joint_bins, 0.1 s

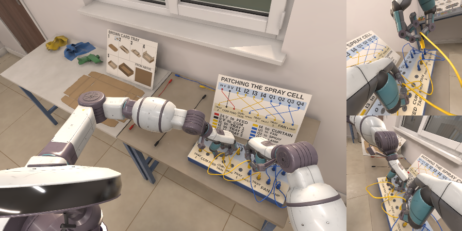R joints 63 57 -28 119 81 -76 3, 620 -224 209, -16 13 -98, 72 69 -3, 0, tips 24 44 134, 28 65 136, 9 55 79. L joints 100 33 -87 108 61 -52 39, 654 -100 105, -15 -12 -98, -71 71 2, 0, tips 24 -44 134, 28 -65 136, 9 -55 80. Torso joints 423. Base. Camera 165 -299 1084, 46 43 -78, 54 -83 -14

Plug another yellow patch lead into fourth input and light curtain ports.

124 127 127 126 125 132 125 0 128 128 128 128 128 128 128 128 128 128 128 128 128 128 128 128 0 128 128 128 128 128 128 128 128 128 128 128 128 128
